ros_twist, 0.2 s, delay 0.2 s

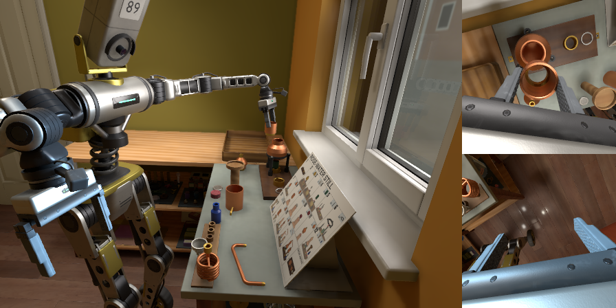R 324 -400 262, 20 0 -98, 0 -100 0, 110. L 466 562 271, 25 -5 -97, -17 -99 1, 56. Base. Camera 695 -657 579, -31 88 -36, 94 34 2

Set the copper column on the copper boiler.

right_twist: {linear: {x: 0.000, y: 0.000, z: 0.000}, angular: {x: 0.00, y: 0.00, z: 0.00}}
right_gripper: {position: 0.110}
left_twist: {linear: {x: 0.024, y: 0.008, z: -0.070}, angular: {x: 0.00, y: 0.00, z: -0.06}}
left_gripper: {position: 0.046}
cmd_vel: {linear: {x: 0.000, y: 0.000}, angular: {z: 0.00}}
